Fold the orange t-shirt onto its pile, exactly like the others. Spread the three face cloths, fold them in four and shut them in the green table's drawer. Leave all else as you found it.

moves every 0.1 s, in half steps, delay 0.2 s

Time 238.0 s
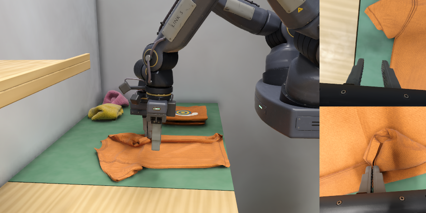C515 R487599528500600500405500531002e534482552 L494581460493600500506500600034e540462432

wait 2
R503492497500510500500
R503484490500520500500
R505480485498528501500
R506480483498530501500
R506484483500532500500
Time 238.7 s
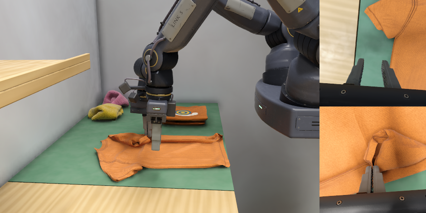C515 R487597526500600500408500540002e534481551 L494581460493600500506500600034e540462432

R503490481500530500500
R505496481500528500500
R504498479500530500500
R504500479500530500500
R505502476500528500500
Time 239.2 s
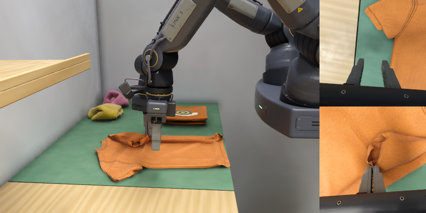C515 R488594521500600500423500564002e536478546 L494581460493600500506500600034e540462432

R505502476500528500500
R504504477500528500500
R504510477500532500500
R504516477500532500500
R503518480501530502500
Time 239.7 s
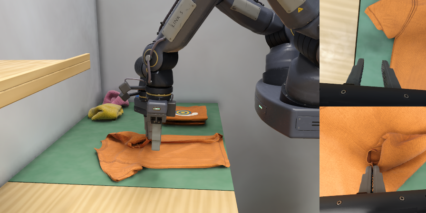C515 R488595515501600500443500582002e537480539 L494581460493600500506500600034e540462432

R502516484499524503500
R503510490498514501500
hold
hold
hold
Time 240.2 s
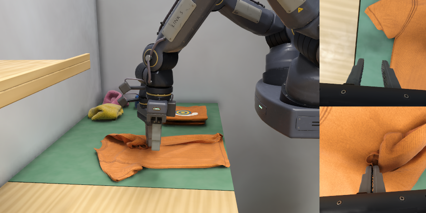C515 R489599510500600500461500592002e538483534 L494581460493600500506500600034e540462432

hold
R503494503
R502480510500504500500
R501466519500510500500
R503456524500514500500
R503454529500514500500
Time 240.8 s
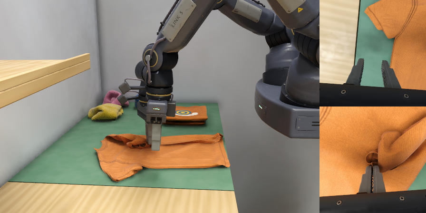C515 R489597511500600500463500593002e538482534 L494581460493600500506500600034e540462432

R503458533502514499500
R502464538502516499500
R504470542500518500500
R504472546500518500500
R503474550500518500500
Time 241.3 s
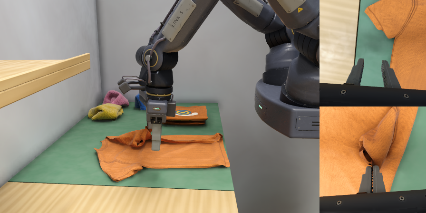C515 R489586520500600500476500597002e541473539 L494581460493600500506500600034e540462432

R504476552500520500500
R503482550500520500500
R503488550500520500500
R503494550500520500500
R505500550500520500500
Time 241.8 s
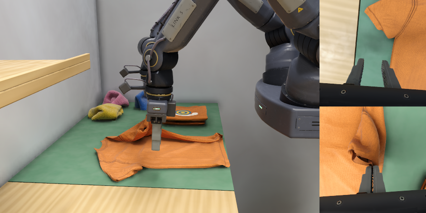C515 R489581533500600500493500600002e543467546 L494581460493600500506500600034e540462432

R503506550500520500500e497500514
R504510552500522500500
R504514552501522502500
R504516552501522502500
R504518548500520500500
